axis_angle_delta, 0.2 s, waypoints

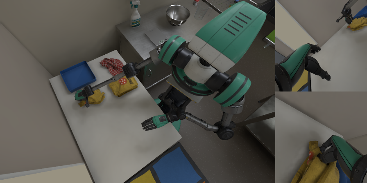R 585 -584 840, -11 -12 -99, 72 -69 1, 0, tips 14 35 124, 21 49 125, 8 49 126, -13 48 122, -28 49 110. L 395 -28 991, 35 -23 -91, -76 49 -42, 96, tips 15 12 123, 21 -106 124, 4 -106 125, -13 -107 122, -28 -105 102. Base. Camera 636 7 1916, -35 -25 -90, -66 75 5

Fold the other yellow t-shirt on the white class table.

right position: -0.1 0.2 -0.3; rotation: 0.88 0.41 -0.23 0.1; gripper: 0.1; thumb: 0.5 3.2 -1.5; index: -0.1 -1.8 -0.9; middle: -0.3 -1.1 -0.6; ring: 0.0 0.0 0.0; little: 0.0 0.1 0.0
left position: 0.1 0.0 0.0; rotation: -0.19 0.18 -0.97 0.4; thumb: 0.1 0.0 0.0; index: 0.0 -0.1 0.0; middle: 0.0 0.0 0.0; ring: 0.0 0.0 0.0; little: 0.0 0.0 0.0
base: 0.0 0.0 0.0
